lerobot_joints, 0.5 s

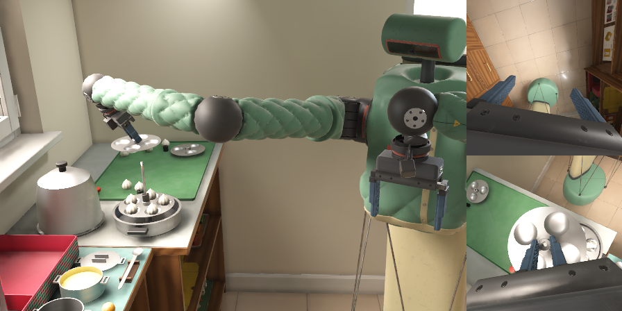R joints 105 8 87 95 -133 -94 -82, 418 -811 253, -46 19 -87, 39 92 0, 23. L joints 113 42 -91 110 110 -97 69, 685 132 323, 0 0 -100, 0 -100 0, 110. Torso joints 528. Base. Camera 1647 388 830, -77 -52 -36, -54 84 -5
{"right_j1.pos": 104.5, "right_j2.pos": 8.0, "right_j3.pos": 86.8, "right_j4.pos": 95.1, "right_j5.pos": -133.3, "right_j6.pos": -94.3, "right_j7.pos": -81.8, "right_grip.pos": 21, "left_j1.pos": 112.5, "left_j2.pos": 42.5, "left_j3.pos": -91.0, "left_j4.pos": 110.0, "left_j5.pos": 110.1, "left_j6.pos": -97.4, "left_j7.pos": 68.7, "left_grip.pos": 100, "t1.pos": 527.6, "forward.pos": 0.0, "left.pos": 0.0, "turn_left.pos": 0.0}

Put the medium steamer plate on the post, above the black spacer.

{"right_j1.pos": 103.6, "right_j2.pos": 1.7, "right_j3.pos": 87.8, "right_j4.pos": 97.3, "right_j5.pos": -132.1, "right_j6.pos": -97.1, "right_j7.pos": -78.0, "right_grip.pos": 0, "left_j1.pos": 112.5, "left_j2.pos": 42.5, "left_j3.pos": -91.1, "left_j4.pos": 110.1, "left_j5.pos": 110.1, "left_j6.pos": -97.3, "left_j7.pos": 68.8, "left_grip.pos": 100, "t1.pos": 529.2, "forward.pos": 0.0, "left.pos": 0.0, "turn_left.pos": 0.0}
